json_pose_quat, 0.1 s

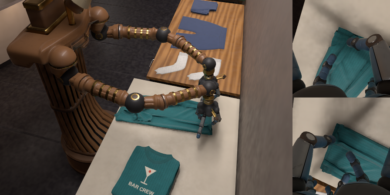R 930 -125 906, 16 2 -99, -95 29 -15, 45, tips 0 -32 179, 146 0 157, 0 32 178, -146 0 157. L 911 91 905, 15 2 -99, 95 -28 14, 45, tips 0 32 179, 146 0 157, 0 -32 179, -145 0 158. Base. Camera 814 -1178 2131, -18 67 -72, 96 26 0
{"right": {"position": [0.930, -0.125, 0.906], "rotation": [0.068, -0.595, 0.800, -0.040], "gripper": 0.045, "thumb": [0.000, -0.032, 0.179], "index": [0.146, 0.000, 0.157], "middle": [0.000, 0.032, 0.178], "ring": [-0.146, 0.000, 0.157]}, "left": {"position": [0.911, 0.091, 0.905], "rotation": [0.040, 0.798, 0.598, 0.067], "gripper": 0.045, "thumb": [0.000, 0.032, 0.179], "index": [0.146, 0.000, 0.157], "middle": [0.000, -0.032, 0.179], "ring": [-0.145, 0.000, 0.158]}, "base": [0.000, 0.000, 0.000]}

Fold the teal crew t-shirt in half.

{"right": {"position": [0.929, -0.125, 0.888], "rotation": [0.067, -0.595, 0.800, -0.040], "middle": [0.000, 0.032, 0.179]}, "left": {"position": [0.912, 0.091, 0.887], "rotation": [0.039, 0.797, 0.599, 0.066], "ring": [-0.146, 0.000, 0.158]}}
